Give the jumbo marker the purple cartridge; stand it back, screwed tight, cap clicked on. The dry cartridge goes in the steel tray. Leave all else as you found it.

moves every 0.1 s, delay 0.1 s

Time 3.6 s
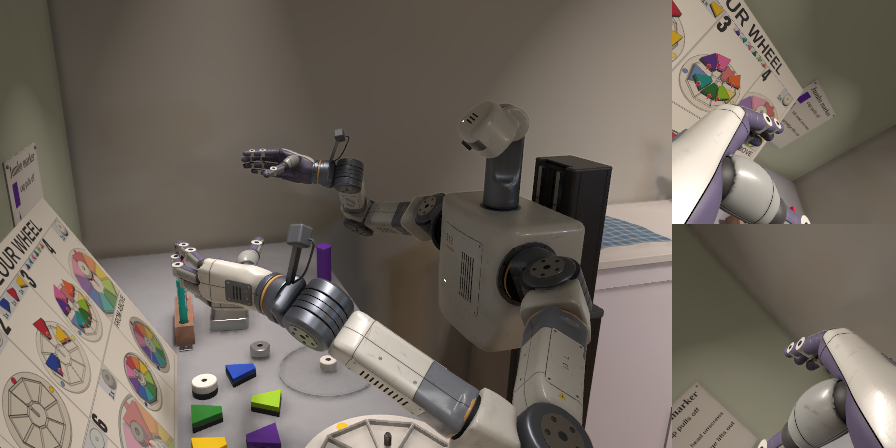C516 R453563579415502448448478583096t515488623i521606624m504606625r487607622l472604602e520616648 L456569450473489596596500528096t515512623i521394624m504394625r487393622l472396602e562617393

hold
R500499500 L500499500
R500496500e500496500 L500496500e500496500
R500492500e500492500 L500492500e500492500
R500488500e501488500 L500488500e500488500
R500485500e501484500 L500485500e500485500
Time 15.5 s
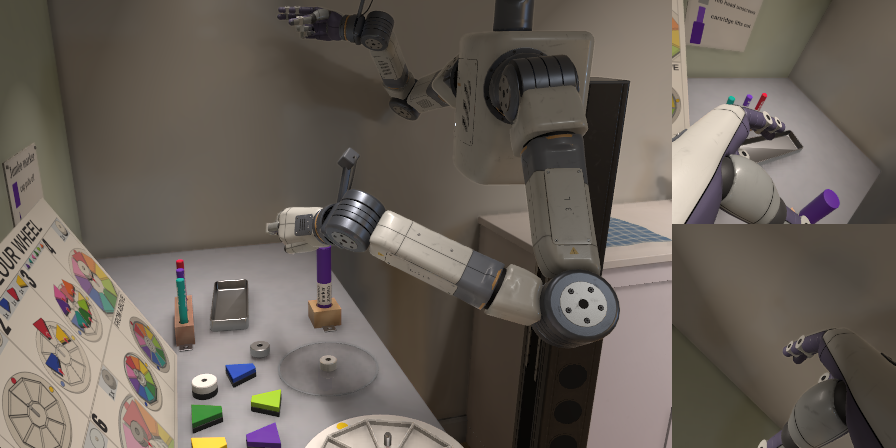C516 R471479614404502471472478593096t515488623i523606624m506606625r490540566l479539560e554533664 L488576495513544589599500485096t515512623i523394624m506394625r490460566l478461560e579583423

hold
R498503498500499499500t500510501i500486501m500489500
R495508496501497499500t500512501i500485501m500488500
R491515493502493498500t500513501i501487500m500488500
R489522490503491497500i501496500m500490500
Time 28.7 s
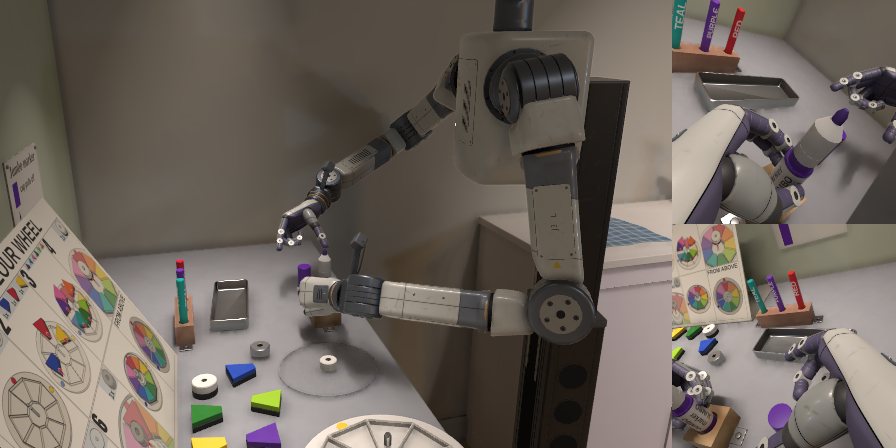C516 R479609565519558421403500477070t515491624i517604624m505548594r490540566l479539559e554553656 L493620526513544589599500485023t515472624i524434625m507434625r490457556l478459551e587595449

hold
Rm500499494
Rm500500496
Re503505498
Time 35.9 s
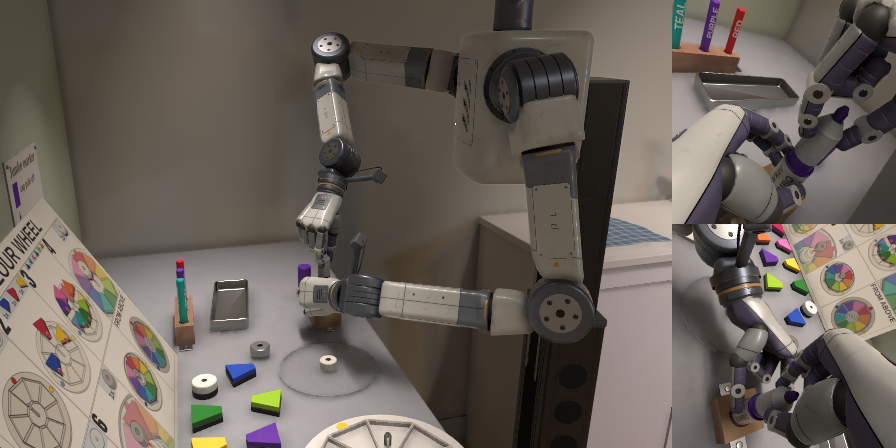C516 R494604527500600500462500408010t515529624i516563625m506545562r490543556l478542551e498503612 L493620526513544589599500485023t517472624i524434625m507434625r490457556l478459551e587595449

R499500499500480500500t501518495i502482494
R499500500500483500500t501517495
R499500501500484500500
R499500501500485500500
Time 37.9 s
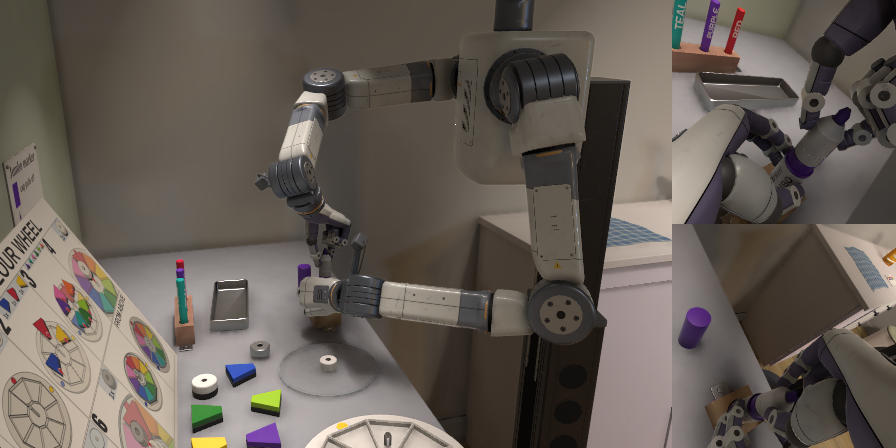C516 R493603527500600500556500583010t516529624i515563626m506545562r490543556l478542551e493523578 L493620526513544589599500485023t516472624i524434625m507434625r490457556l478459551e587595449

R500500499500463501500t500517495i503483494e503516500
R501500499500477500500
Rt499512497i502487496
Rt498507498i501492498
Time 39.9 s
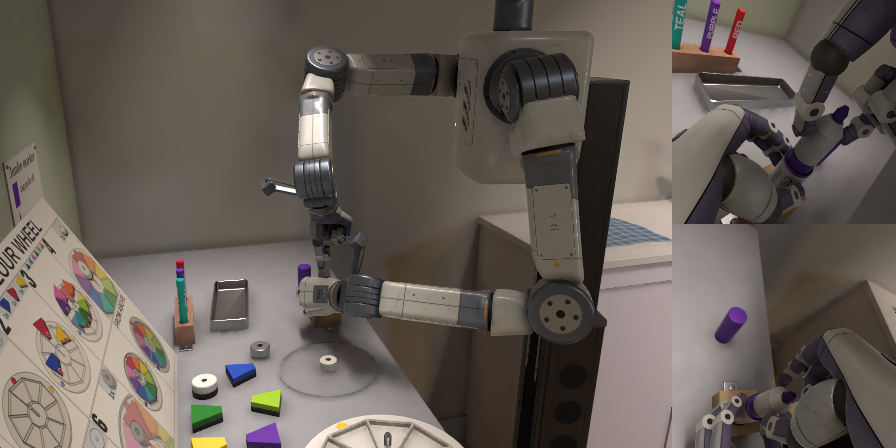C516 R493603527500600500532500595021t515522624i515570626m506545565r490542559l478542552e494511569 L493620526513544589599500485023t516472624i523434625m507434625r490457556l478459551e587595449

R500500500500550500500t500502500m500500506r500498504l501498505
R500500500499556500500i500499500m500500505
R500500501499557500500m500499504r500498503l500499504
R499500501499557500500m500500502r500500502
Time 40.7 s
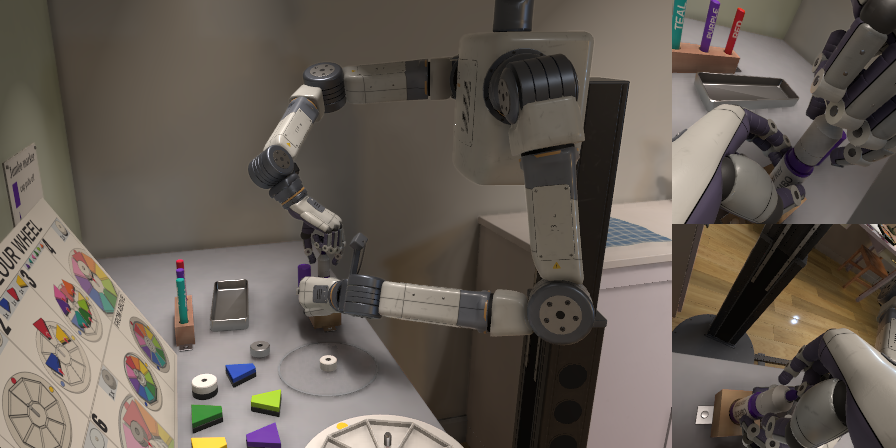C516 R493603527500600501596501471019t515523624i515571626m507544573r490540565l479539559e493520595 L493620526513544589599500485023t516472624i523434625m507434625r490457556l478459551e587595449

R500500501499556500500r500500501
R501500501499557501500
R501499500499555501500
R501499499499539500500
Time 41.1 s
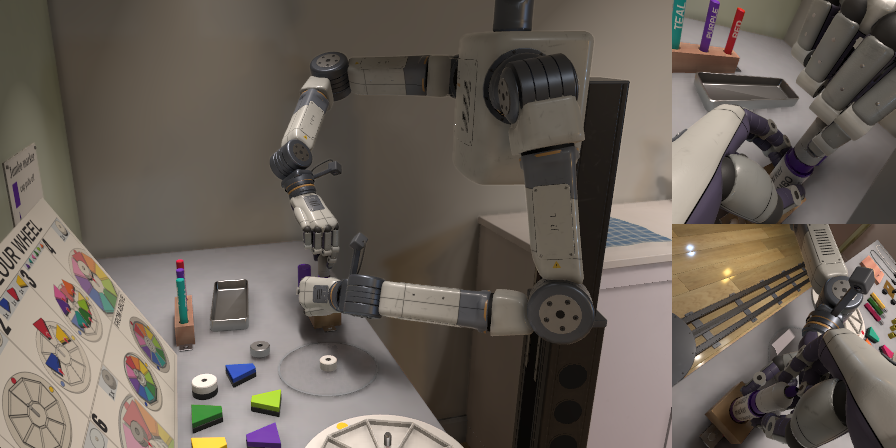C516 R493603528500600501545501411019t515523624i515571626m507544574r490540566l479539560e497514613 L493620526513544589599500485023t516472624i523434625m507434625r490457556l478459551e587595449

R501499499499520500500
R501500499500511500500
R500500500500508500500 Lt504459480
R501500501500508500500
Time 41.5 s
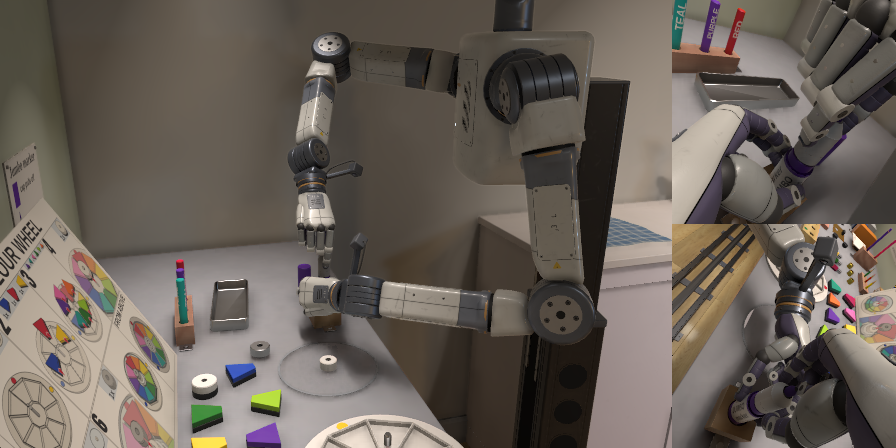C516 R493603527500600500515500401019t515523624i515571626m507544574r490540566l479539560e498503613 L493620526513544589599500485023t516472624i523434625m507434625r490457556l478459551e587595449

R501500501500508500500
R501500500500508500500
R500500499500508500500
R499500499500508500500
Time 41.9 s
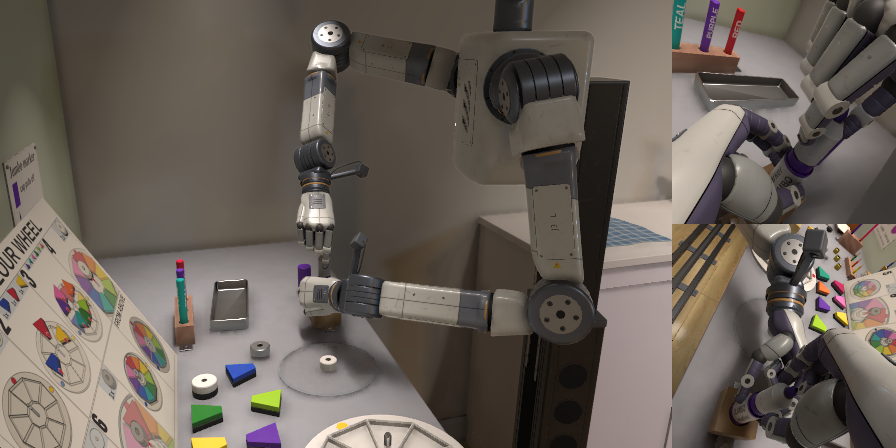C516 R493603527500600500504500400019t515523624i515571626m507544574r490540566l479539560e498497608 L493620526513544589599500485023t516472624i523434625m507434625r490457556l478459551e587595449

R501499499500508500500
R501500500500508500500e500486484
R499500500500508501500e500494493
R498500501500509501500
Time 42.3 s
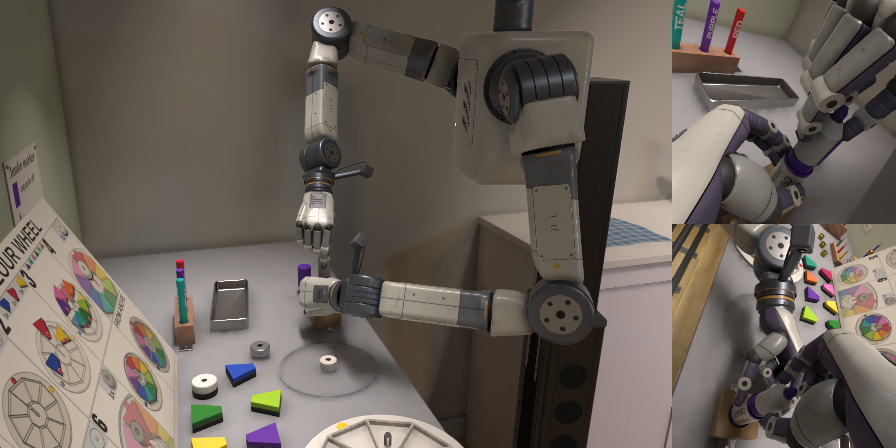C516 R494603527500600499492499400019t515523624i515571626m507544574r490540566l479539560e498490601 L493620526513544589599500485023t516472624i523434625m507434625r490457556l478459551e587595449

R499501502501518500500e500501502
R500501500500536500500
R501501500500550500500e497523512
R501500501500556500500e495539513
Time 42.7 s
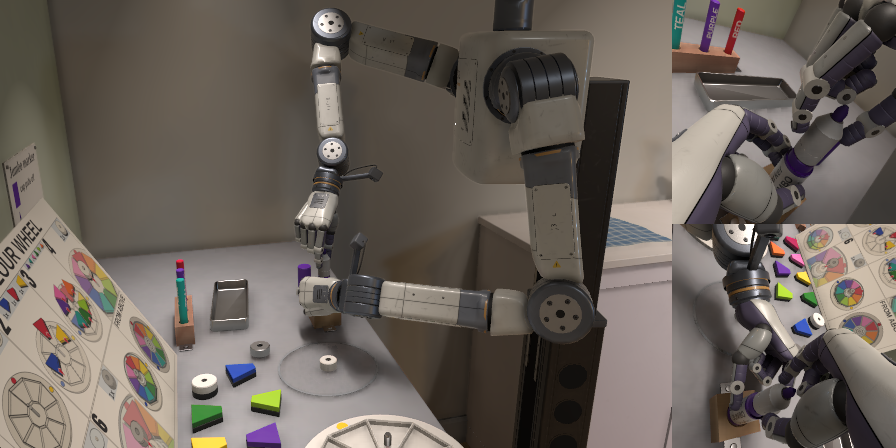C516 R493603527500600499457499410019t515523624i515571626m507544574r490540566l479539560e497490601 L493620526513544589599500485023t516472624i523434625m507434625r490457556l478459551e587595449

R501501502501557499500e493550507
R500500501500557499500
R500500500500558500500e493552483
R500500498500558501500
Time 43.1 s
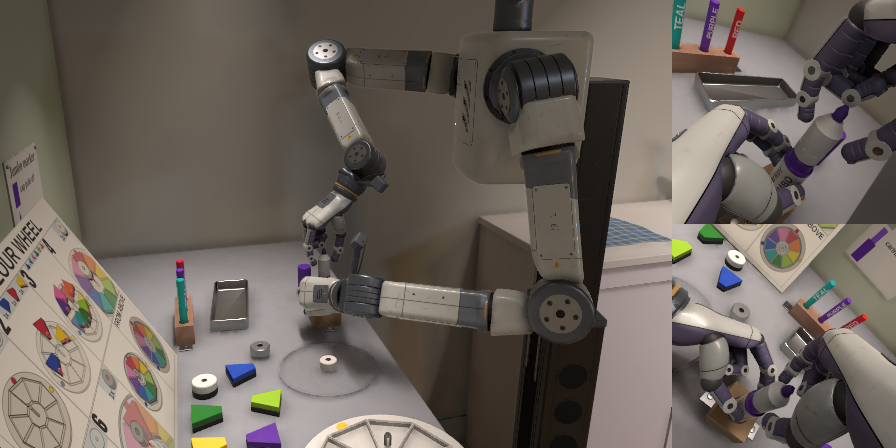C516 R493603528501600500405501469019t515523624i515571626m507544574r490540566l479539560e495508603 L493620526513544589599500485023t516472624i523434625m507434625r490457556l478459551e587595449

R500500498500558501500e497540463
R499500498500557501500
R499500498500553501500e501528470
R500500499500544500500
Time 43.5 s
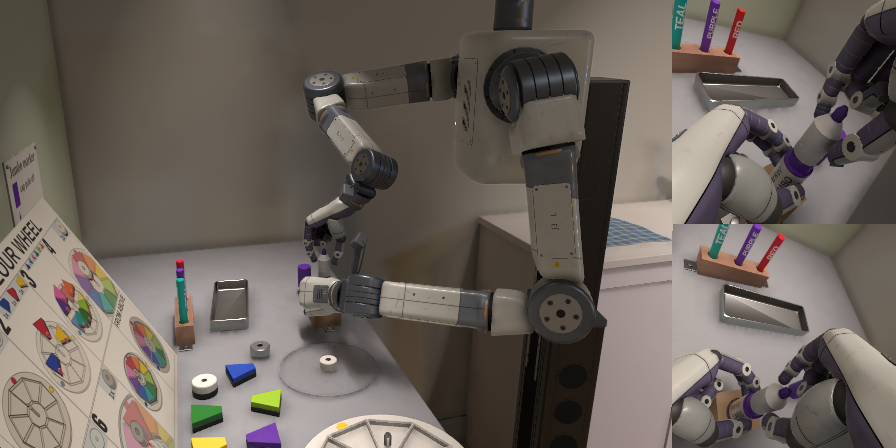C516 R493603528501600500412500548019t515523624i515571626m507544574r490540566l479539560e494525591 L493620526513544589599500485023t516472624i523434625m507434625r490457556l478459551e587595449

R499500499500531501500
R499500500500516501500 Lt503459480i498521492
hold
R500500500
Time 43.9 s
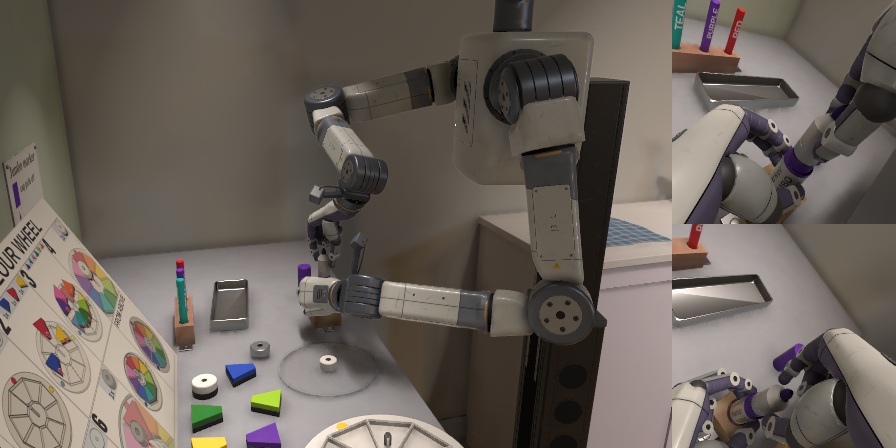C516 R493603528500600500436500577019t515523624i515571626m507544574r490540566l479539560e495533585 L493620526513544589599500485023t516472624i523434625m507434625r490457556l478459551e587595449

hold
hold
hold
R500500498t500505500i500494500
R500499496500499500500
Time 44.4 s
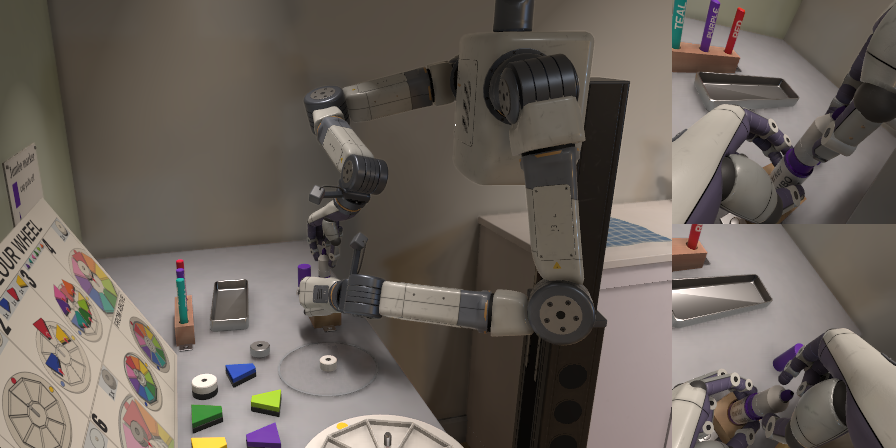C516 R493603527500600500436500577019t515523624i515571626m507544574r490540566l479539560e495533585 L493620526513544589599500485023t515472624i524434625m507434625r490457556l478459551e587595449

Ri500494500
R499500499500498500500t500504500i500494500
R500500500499495500500t500504500i500499499
R500500501500492500500t500502500i500495499
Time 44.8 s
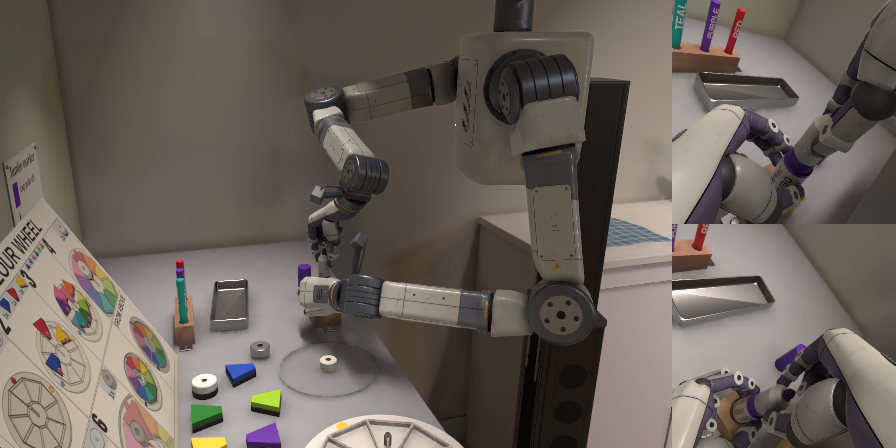C516 R493603526500600500434500575012t515528625i515565626m507544574r490540566l479539560e495533584 L493620526513544589599500485023t515472624i524434625m507434625r490457556l478459551e587595449

R500500501500482500500t501508498i502489497m500500498r500500498l500501498
R499500500500471500500t501514496i503482495m500500497r500500497l501500497e497482512
R500500500500458500500t501517495i503482494m500500497l501500497
R500500500500449499500t501518495i503481494m500500497r500500497l501500497
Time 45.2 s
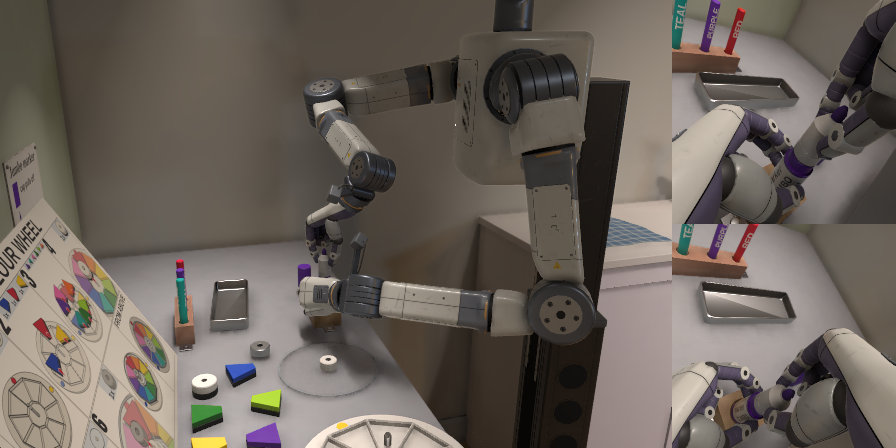C516 R493603526500600500414500550010t515529624i516563626m507544572r490540564l479539558e494528587 L493620526513544589599500485023t515472624i524434625m507434625r490457556l478459551e587595449

R500500501500445499500m500500497r500500497e503480542
R500500501500443500500m500500497l500500498
R500500501499443500500t502518494m500500497r500500497l500500498e508471542
R500500501499444500500
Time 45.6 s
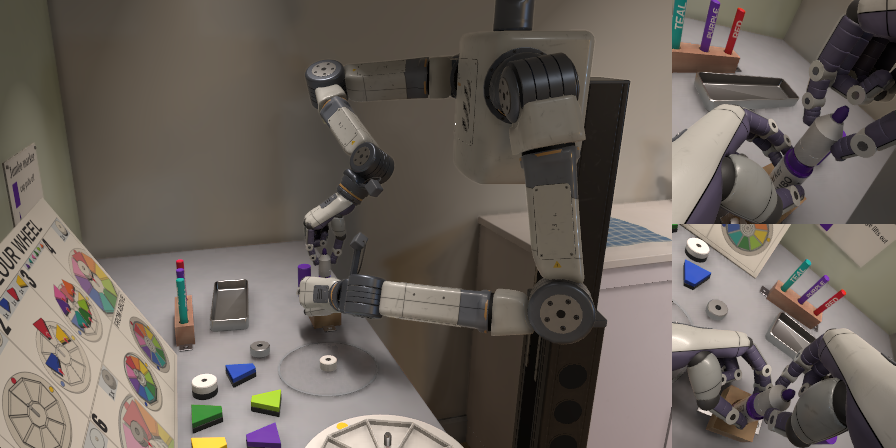C516 R493603527500600501403500474010t515529625i516563626m507544569r490540561l479539555e495519602 L493620526513544589599500485023t515472624i524434625m507434625r490457556l478459551e587595449

R500500500500443499500m500500497r500501497l500501498
R500500500500444500500
R499500500499446500500m500500497r500501498l500501498
R499500500499449499500
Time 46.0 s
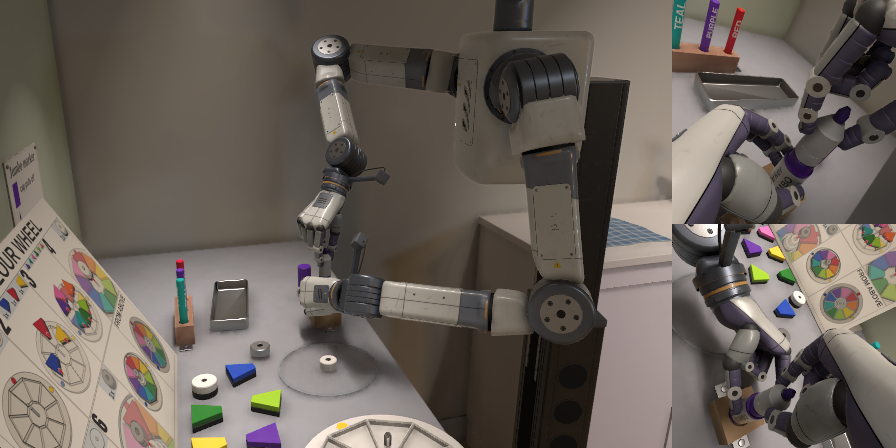C516 R494603527499600501452500412010t515529624i516563626m507544565r490541558l479540553e498505613 L493620526513544589599500485023t515472624i524434625m507434625r490457556l478459551e587595449

R498500499499459499500
R499499499499469499500t503517495m500501498r500501499l500501499e499477468
R500499500500475499500e499490480
R500500501501476500500
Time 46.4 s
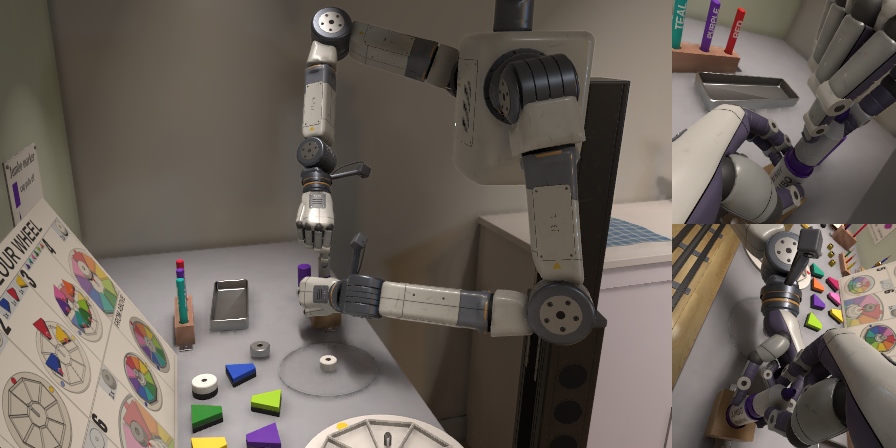C516 R493603526500600499506500400010t515529624i516563626m507545563r490541556l478541551e497490600 L493620526513544589599500485023t515472624i524434625m507434625r490457556l478459551e587595449

R500500501500475500500r499502499e497504490
R500500499500465500500e495514494
R500500499500453499500e493525496
R500500501500445500500e492535495
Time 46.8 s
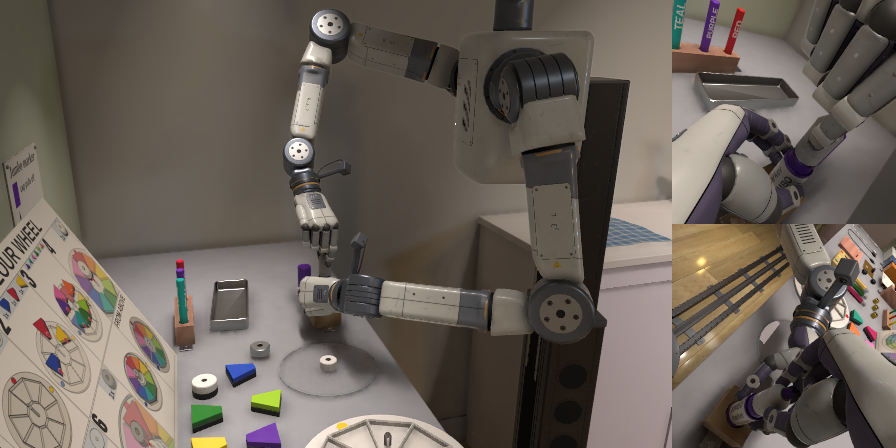C516 R493603527500600500549500413010t516529624i516563626m507545562r490543556l478542551e496491596 L493620526513544589599500485023t515472624i524434625m507434625r490457556l478459551e587595449

R500500502500443500500e492542492
R500500502501443500500e493547487
R500500501501444500500e495543481
R500500501501443500500e498537474
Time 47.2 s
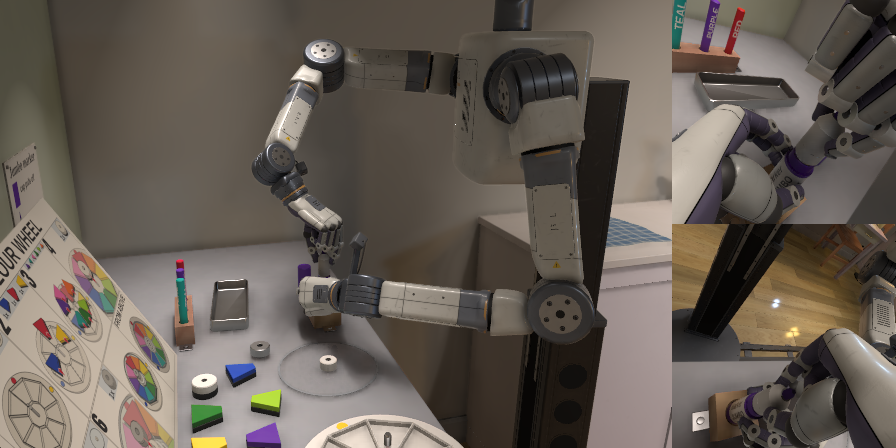C516 R493603527500600499597500475010t516529624i516563626m507545562r490543556l478542551e493507593 L493620526513544589599500485023t515472624i524434625m507434625r490457556l478459551e587595449

R500500501501443500500
R500500501501444501500e501505465
R500500501501444501500e502510474
R501500501501444500500e503524485
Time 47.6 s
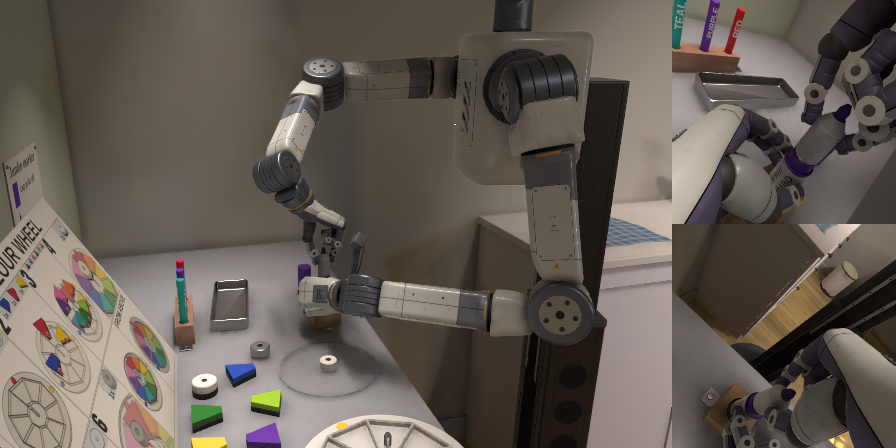C516 R493602527500600499584501554010t516529624i516563626m507545562r490543556l478542551e493517581 L493620526513544589599500485023t515472624i524434625m507434625r490457556l478459551e587595449

R500501501501445500500e504533495
R499500501500452501500e504529501
R499500500500462501500e503518503
R500500500501477501500
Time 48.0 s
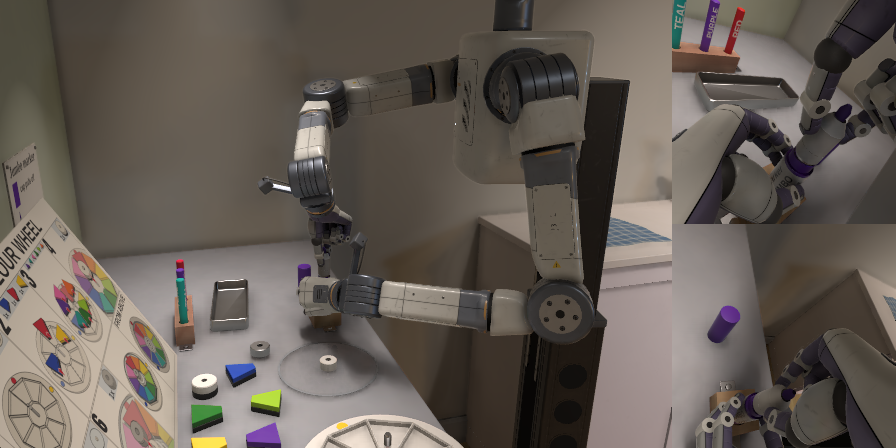C516 R493603527501600499527501596010t516529624i516563626m507545562r490543556l478542551e494528577 L493620526513544589599500485023t515472624i524434625m507434625r490457556l478459551e587595449

hold
Lt505459479
R499500500500500500500
hold
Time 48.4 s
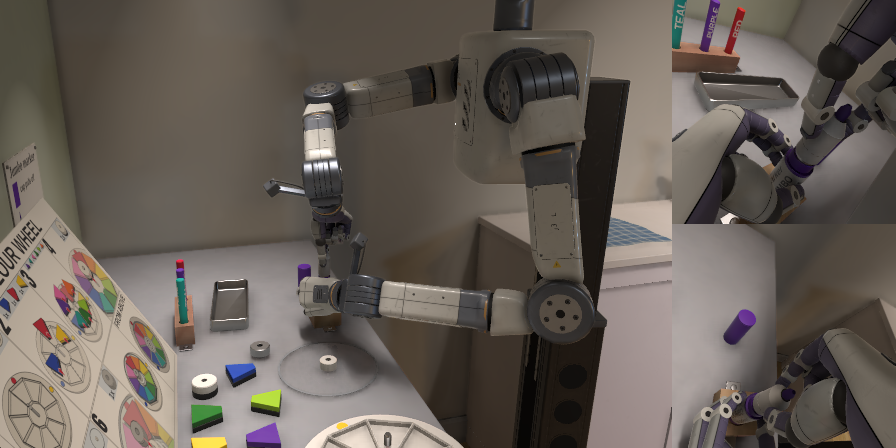C516 R493603527500600500514500599010t516529624i516563626m507545562r490543556l478542551e494529577 L493620526513544589599500485023t516472624i524434625m507434625r490457556l478459551e587595449

hold
Re499495499
Re497480493
Re497468488
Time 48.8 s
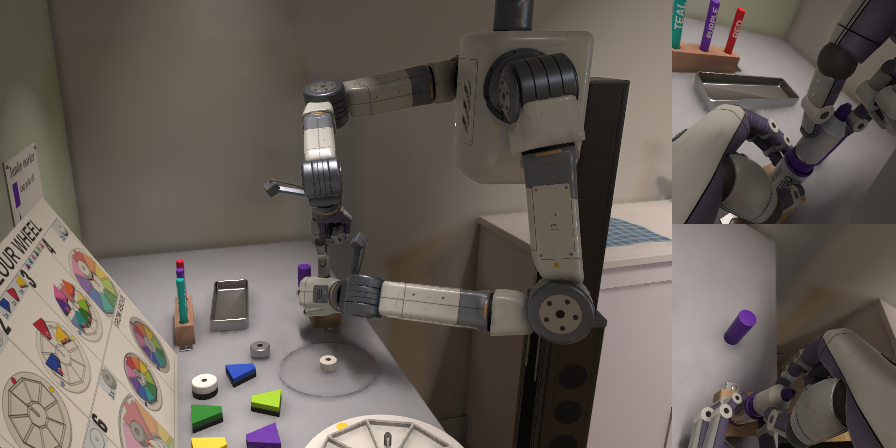C516 R493603527500600500514500599010t516529624i516563626m507545562r490543556l478542551e494529577 L493620526513544589599500485023t516472624i524434625m507434625r490457556l478459551e587595449

Re499464484
Re501463482 Le501499502
Re503463481
Rt502514496i502485495e505468480
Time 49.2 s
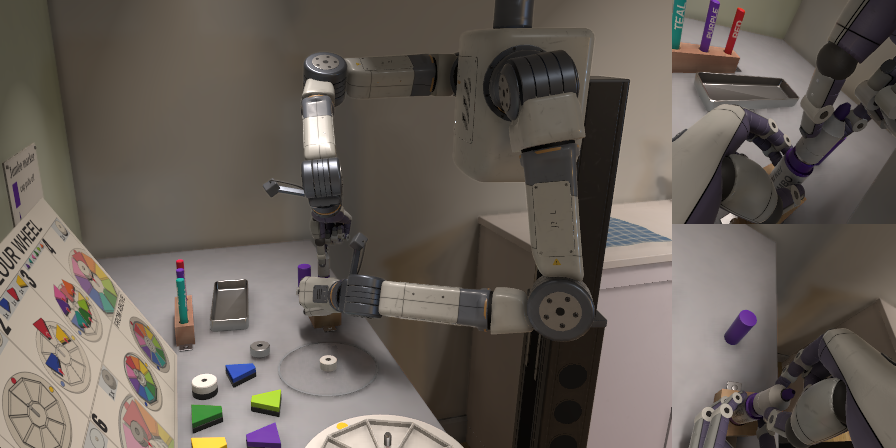C516 R493603527500600500514500599010t516529624i516563626m507545562r490543556l478542551e494514570 L493620526513544589599500485023t516472624i524434625m507434625r490457556l478459551e587594449

R500500500500501500500t500505499i500494499
R500500500500502500500t500499500i500501500
R500500501500504500500t500497500i500503500e498507507
R500500501499507500500t500496500i500505500e497512510
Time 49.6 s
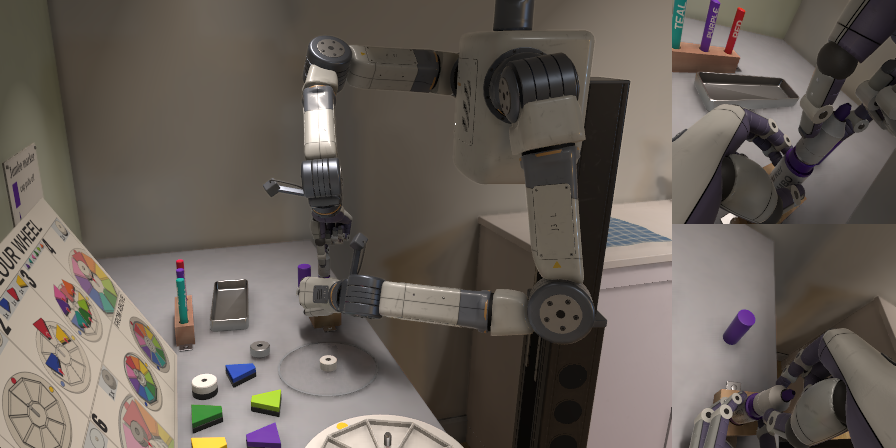C516 R493602527500600500516500599013t515527624i516564626m507545562r490543556l478542551e495506565 L493620526513544589599500485023t516472624i524434625m507434625r490457556l478459551e587595450

R500500500499517500500t500494500i499508500m500499505r500499502l500499501e496521515
R500500500500528500500i499505500m500499506r500498506l501498505e497523516
R499500500500541499500t500499500m499500507r500498504l500499504
R499501500500550500500m499500506r500497504l500500505
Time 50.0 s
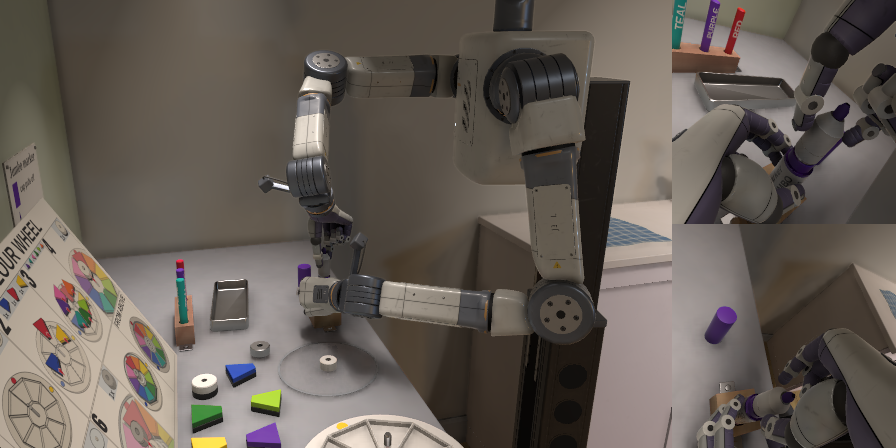C516 R493602527500600500545500590021t515521624i515571626m507544567r490541559l478540554e494513571 L493620526513544589599500485023t516472624i524434625m507434625r490457556l478459551e587595449

R500501500500555500500t500502500i500499499m500500502r500499505l501499504
R500500501500556500500m500500502l501499504
R500500501499556500500m500500502
R500500500499556500500r500500502e502500545
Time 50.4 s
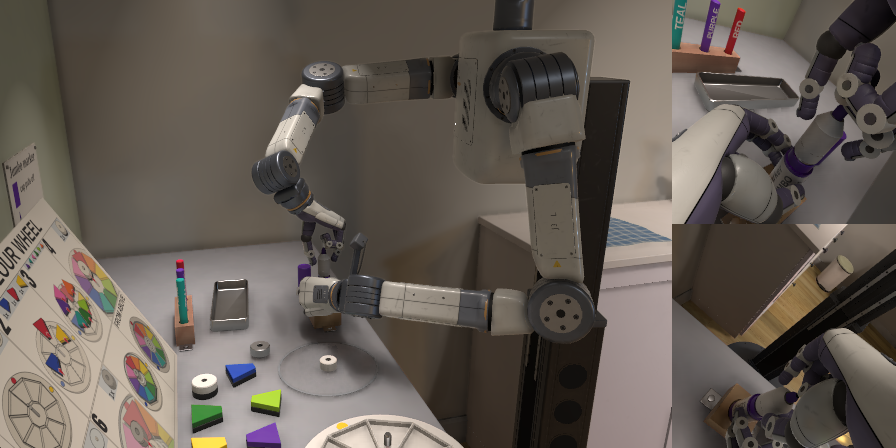C516 R493603527500600501595500531019t515523624i515570625m506544571r490540565l479539559e493519582 L493620526513544589599500485023t516472624i524434625m507434625r490457556l478459551e587595450

R500500500499556500500m500500502r500500501
R500499500500557500500m500500502
R501499501500556500500
R501500501499557500500
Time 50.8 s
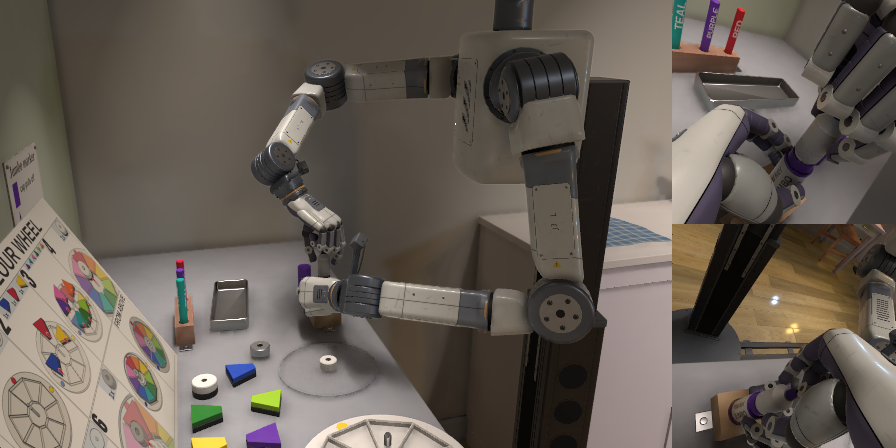C516 R493603527500600501588501453019t515523624i515571625m506544574r490540566l479539559e494519600 L493620526513544589599500485023t516472624i524434625m507434625r490457556l478459551e587595450

R500500500499556501500m500500501
R501500500499555501500e507464519
R501499499499539500500
R501499499499521500500
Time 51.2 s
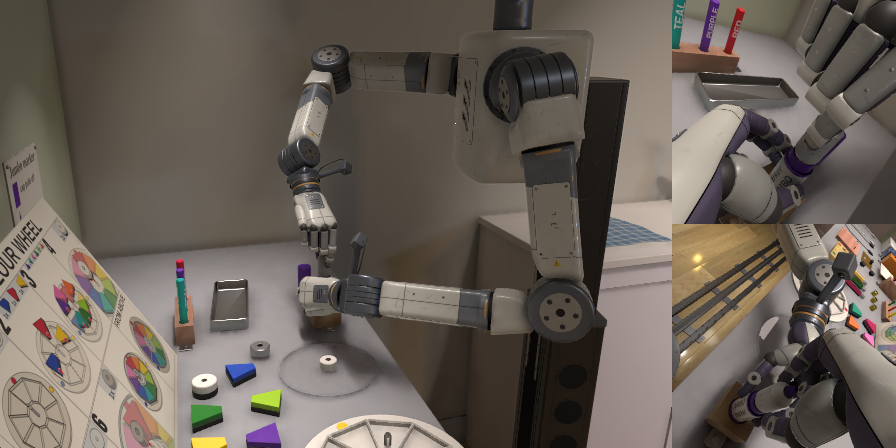C516 R493603528500600501529501404019t515523624i515571625m506543574r490540566l479539559e498510614 L493620526513544589599500485023t516472624i524434625m507434625r490457556l478459551e587595450

R501500499500511500500
R500500501500508501500
R500500501500508501500
R500500500500508500500
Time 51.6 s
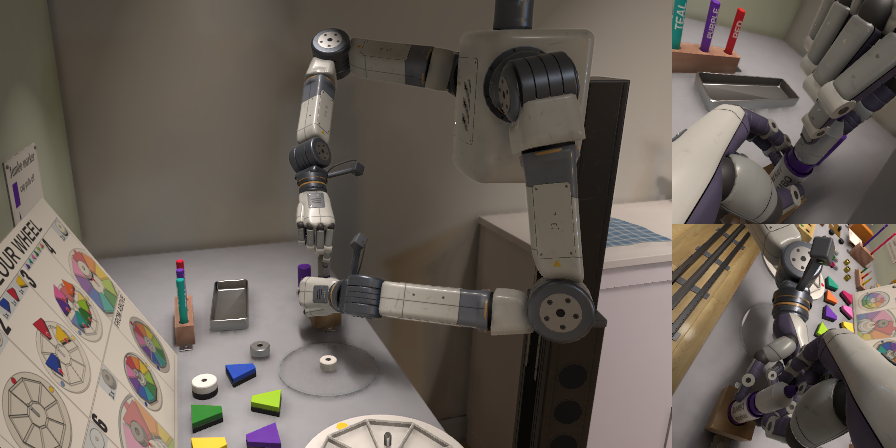C516 R493603527500600500512500401019t515523624i515571625m506543575r490540566l479539559e498501612 L493620526513544589599500485023t516472624i524434625m507434625r490457556l478459551e587594450

R501500499500508500500
R501500499500508500500
R500500500500508500500
R501499500499508499500
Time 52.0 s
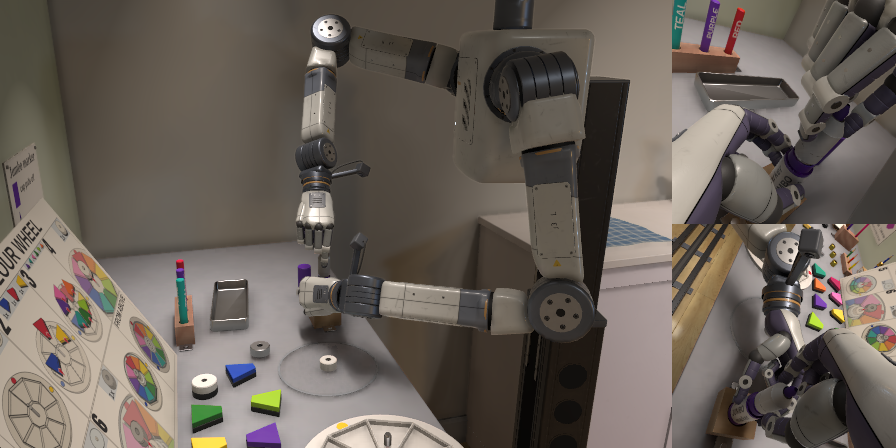C516 R493602527500600500500500400019t515523624i515571625m506543575r490540566l479539559e497494605 L493620526513544589599500485023t516472624i524434625m507434625r490457556l478459551e587594450

R500500500500508500500e501489487
R499500500500508501500
R499500501501509501500e501497499
R499500501501520500500
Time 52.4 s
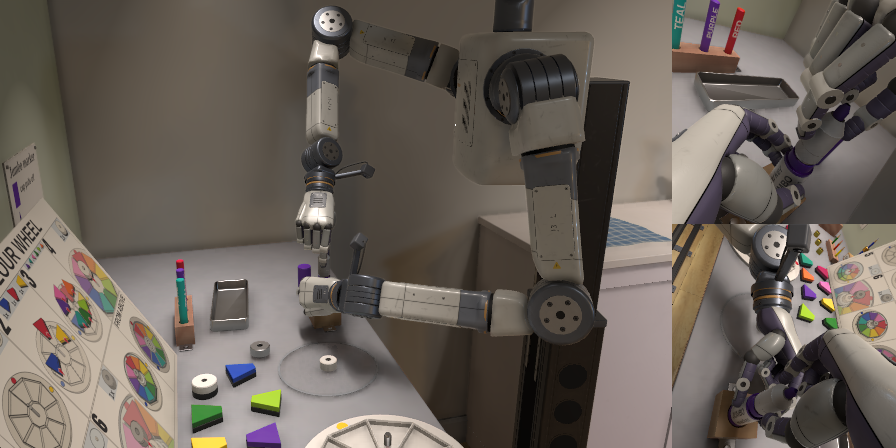C516 R493602527500600499489499401019t515523624i515571625m506543575r490540566l479539559e498489600 L493620526513544589599500485023t516472624i524434625m507434625r490457556l478459551e587595449

R500501500500538499500e498506503
R500501501500551500500e496522510
R501500501500556500500e494541515
R501501502501557499500e493553509
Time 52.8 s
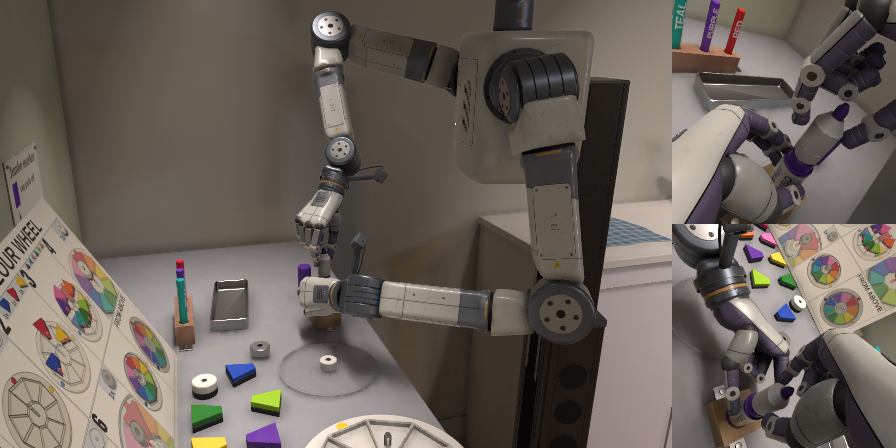C516 R493602527500600499438499421019t515523624i515571625m506543575r490540566l479539559e497492602 L493620526513544589599500485023t516472624i524434625m507434625r490457556l478459551e587595449

R500501501500558499500
R500501500500557500500e491536472
R500499498500557501500e492528461
R499499497500558501500
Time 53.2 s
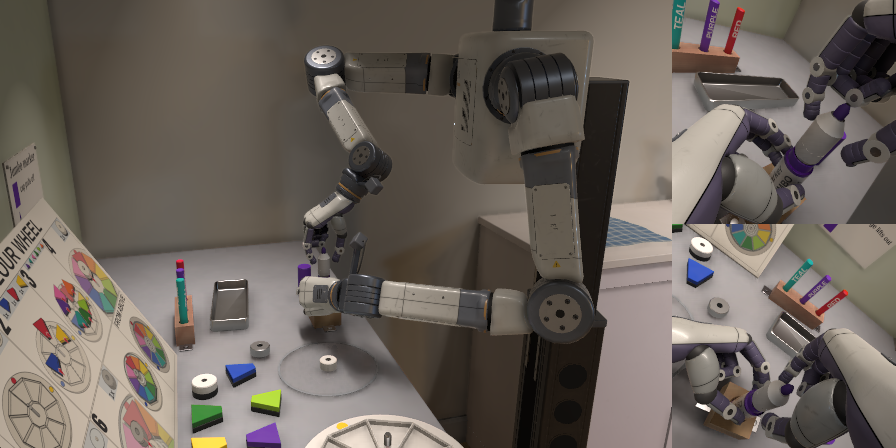C516 R493603528501600500400501491019t515523624i515571625m506543575r490540566l479539559e494511600 L493620526513544589599500485023t516472624i524434625m507434625r490457556l478459551e587595449

R500500498500557501500e499534466
R499500499500553501500
R499500499500544501500e502523479
R500500499500530500500
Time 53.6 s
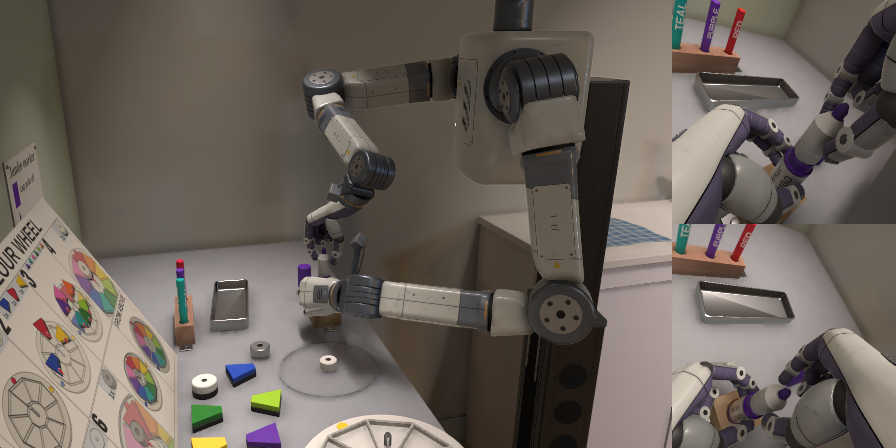C516 R493603528500600500422500563019t515523624i515571625m506543575r490540566l479539559e493524586 L493620526513544589599500485023t516472624i524434625m507434625r490457556l478459551e587595449

R500500499500514500500
hold
Lt504460480i498520493m498521491
hold
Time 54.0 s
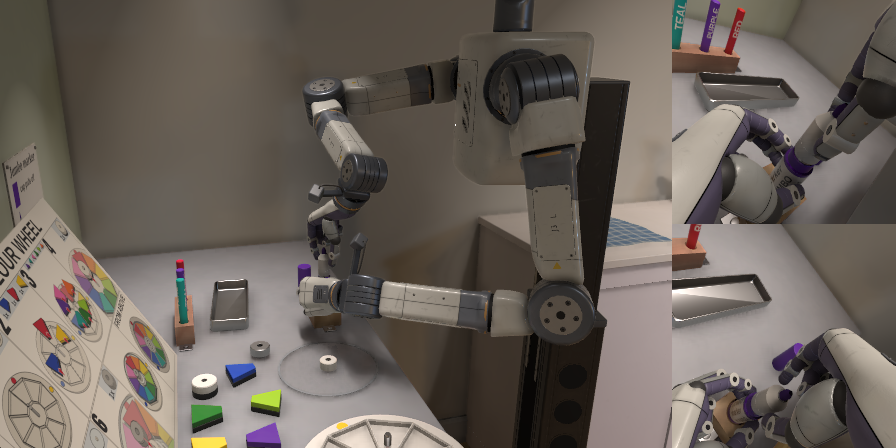C516 R493603527500600500436500577019t515523624i515571625m506543575r490540566l479539559e494528583 L493620526513544589599500485023t516472624i524434625m507434625r490457556l478459551e587595449

Rt500505500i500496500
R499500497500499500500
R499500495t500505500
R499500496500499500500t500505500i500496500
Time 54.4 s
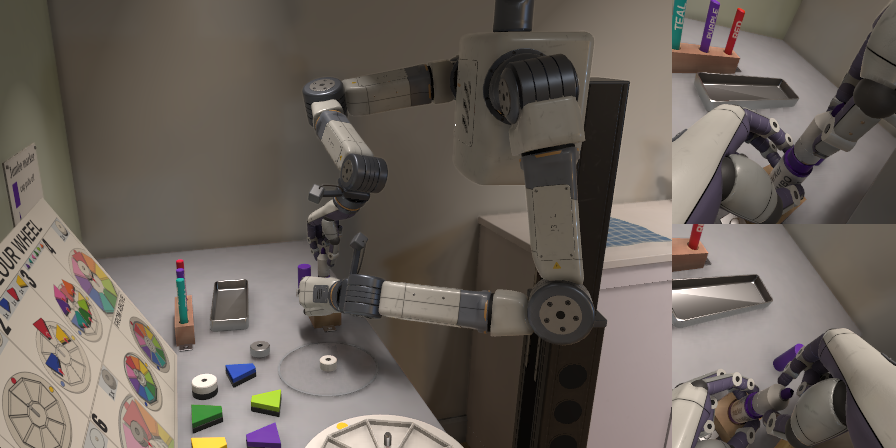C516 R493603527500600500435500576014t515527625i515568625m506543575r490540566l479539559e494528583 L493620526513544589599500485023t516472624i526434625m504434625r490457556l478459551e587595449

R500500499500498500500t500505500i500496500
R500500500500495500500t500501500i499500500
R500500501500492500500t501506498i501494498m500500499r500501499
R500500501500482500500t501513496i502488496m500500497r500500497l501500497
